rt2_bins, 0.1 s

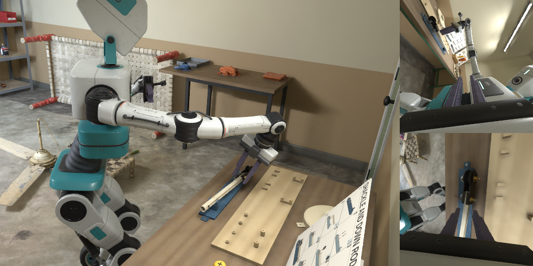R 552 -284 66, -28 25 -93, 66 -65 -38, 39. L 232 149 239, 5 -100 0, -1 0 100, 24. Base. Camera 168 -1369 701, 18 91 -38, 98 -17 6

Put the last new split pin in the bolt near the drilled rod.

0 127 129 124 129 130 128 176 128 128 128 128 128 128 208 128 128 128
